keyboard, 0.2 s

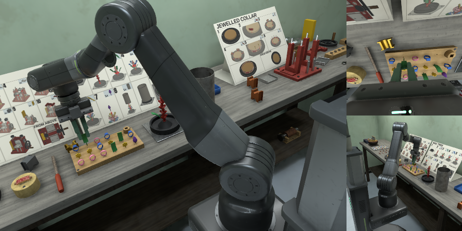R -364 510 714, 10 98 -17, 87 0 49, 15. Base. Camera 584, -6 54 84, 99 10 0

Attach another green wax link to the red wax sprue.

> d19 r18 w3 i2 j2 x15
